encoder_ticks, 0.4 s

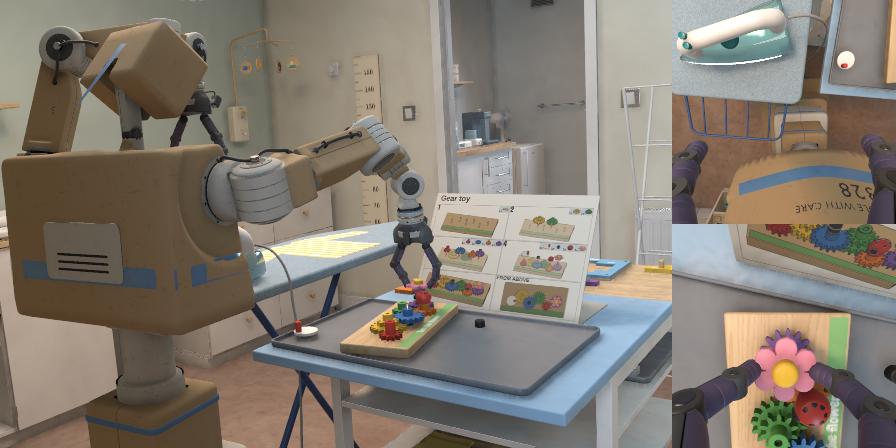R joints 106 15 -131 49 -63 30 -144, 561 -307 91, 12 0 -99, 4 -100 0, 39, tips 0 -27 146, 0 29 146. L joints 170 -2 -118 87 -63 78 -91, 276 69 413, 0 0 -100, 0 -100 0, 126, tips 0 75 146, 0 -74 147. Torso joints 440. Base. Camera -915 -992 489, 85 51 -15, 51 -86 -7
3258,2219,561,2602,1331,2389,415,39,0,-27,146,0,29,146,3977,2023,708,3042,1329,2938,1013,126,0,75,146,0,-74,147,440,0,0,2048

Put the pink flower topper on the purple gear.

3257,2221,551,2599,1340,2396,417,24,0,-13,142,0,8,140,3977,2023,707,3042,1329,2938,1013,126,0,75,146,0,-74,147,440,0,0,2048
